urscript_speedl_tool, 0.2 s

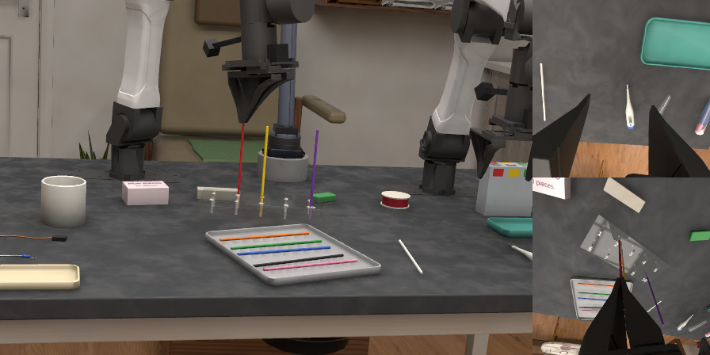R -20 237 1435, 12 99 -10, 69 -1 73, 3. L 394 281 1349, 0 100 0, 99 0 10, 75. Camera 399, 2 23 97, 100 -7 0

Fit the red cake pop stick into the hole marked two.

speedl(in_tool([0.003, 0.000, 0.020, 0.00, 0.01, 0.01]), a=5) # right
rq_move(255) # right
speedl(in_tool([0.000, 0.000, 0.000, 0.00, 0.00, 0.00]), a=5) # left
rq_move(0) # left
